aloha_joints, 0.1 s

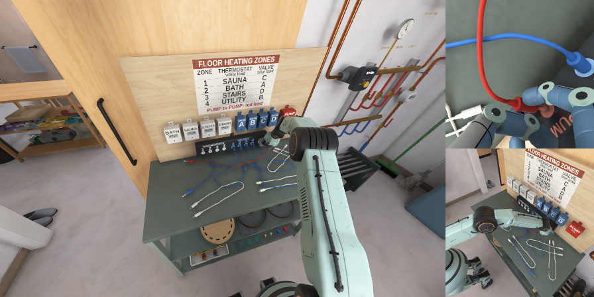R joints 27 56 56 24 41 -45, 681 -289 49, 42 3 -91, 91 6 42, 21, tips 0 28 99, 13 5 134, -13 4 134. Torso joints 277. Base. Camera 53 186 685, 72 -21 -66, -28 -96 0
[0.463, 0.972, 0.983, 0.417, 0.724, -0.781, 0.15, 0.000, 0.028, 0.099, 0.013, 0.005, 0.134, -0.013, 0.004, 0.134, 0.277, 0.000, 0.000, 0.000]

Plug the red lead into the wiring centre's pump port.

[0.459, 0.986, 0.954, 0.408, 0.736, -0.767, 0.04, 0.000, 0.028, 0.100, 0.003, 0.004, 0.129, -0.003, 0.002, 0.129, 0.277, 0.000, 0.000, 0.000]
